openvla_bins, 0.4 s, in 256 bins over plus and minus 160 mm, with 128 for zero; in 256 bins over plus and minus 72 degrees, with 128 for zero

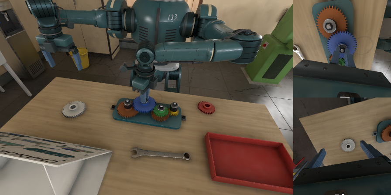R -333 -134 586, -3 72 70, 99 13 -9, 110. L -8 2 608, -3 72 70, 48 -60 64, 16. Base. Camera 502, 3 -72 -69

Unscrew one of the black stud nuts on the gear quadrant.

128 128 128 128 128 128 255 128 128 128 130 67 69 23 128 128 128
